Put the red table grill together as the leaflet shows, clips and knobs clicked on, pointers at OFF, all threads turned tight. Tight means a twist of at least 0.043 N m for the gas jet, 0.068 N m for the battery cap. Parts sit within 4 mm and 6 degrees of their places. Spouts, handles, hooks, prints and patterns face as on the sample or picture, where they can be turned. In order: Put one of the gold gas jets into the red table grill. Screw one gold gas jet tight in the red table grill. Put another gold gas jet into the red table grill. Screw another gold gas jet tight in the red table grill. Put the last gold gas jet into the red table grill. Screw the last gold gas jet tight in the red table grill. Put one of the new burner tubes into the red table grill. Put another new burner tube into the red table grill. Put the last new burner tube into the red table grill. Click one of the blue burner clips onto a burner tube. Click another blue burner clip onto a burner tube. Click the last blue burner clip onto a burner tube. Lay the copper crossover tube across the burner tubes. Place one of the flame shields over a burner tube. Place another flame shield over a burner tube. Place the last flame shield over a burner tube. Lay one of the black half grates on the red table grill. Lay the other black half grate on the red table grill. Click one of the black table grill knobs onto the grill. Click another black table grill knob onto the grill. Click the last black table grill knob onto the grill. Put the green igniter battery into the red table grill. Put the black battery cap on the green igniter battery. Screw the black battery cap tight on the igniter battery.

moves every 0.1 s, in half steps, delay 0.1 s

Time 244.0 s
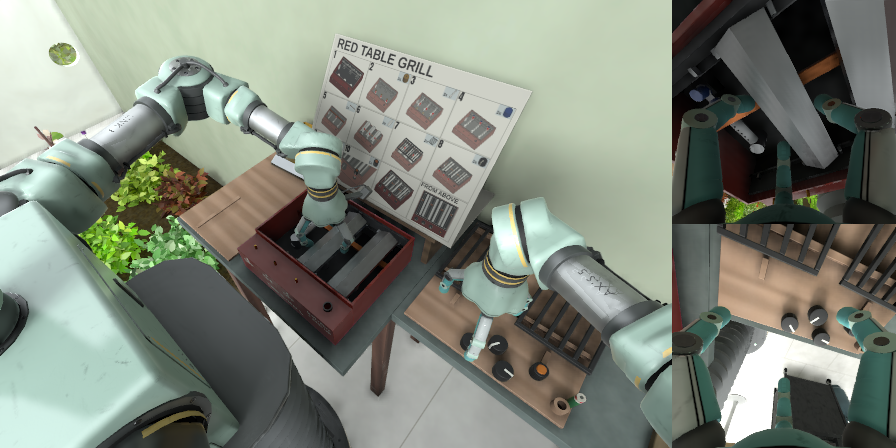C550 R553643314500600500560500420127t500428646i562536646m438536647e559566246 L486651369499600502573502431075t500547647i539477646m461477646e426573400

Li501500500
L499496498
hold
hold
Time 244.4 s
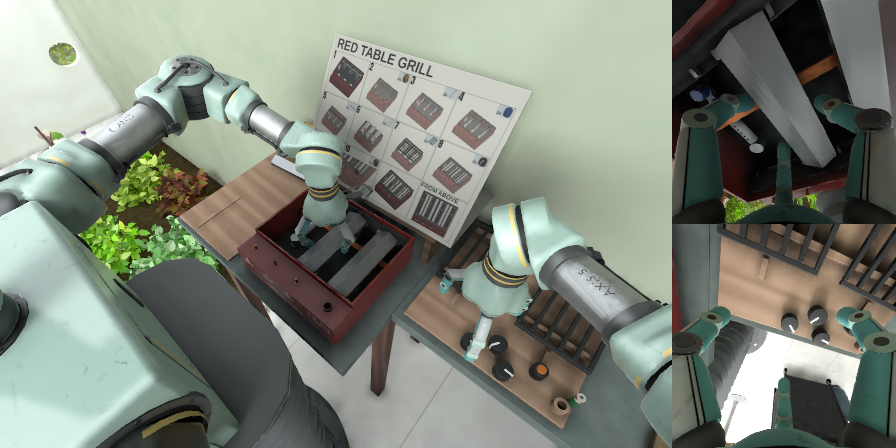C550 R553643314500600500560500420127t500428646i562536646m438536647e559566246 L486651369499600502573502431076t500547647i540477646m461477646e426573399

hold
L497476499
L496456499t500502500i502499500m498499500
L491442499500498500500
L482444502500492500500m498499500
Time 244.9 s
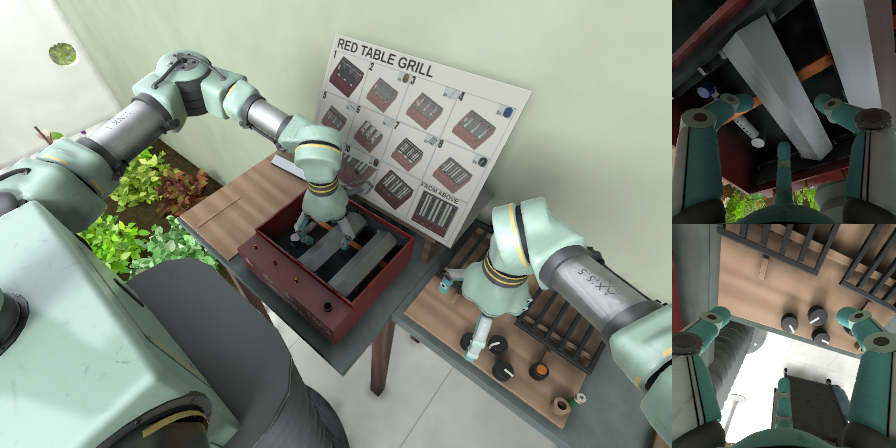C550 R553643314500600500560500420127t500428646i562536646m438536647e559566246 L486645369499600502573502432078t500548647i541477646m460477646e426569399

L463450517500480500500
L443460536499466498500
L421470561499450498500
L410478582499440498500
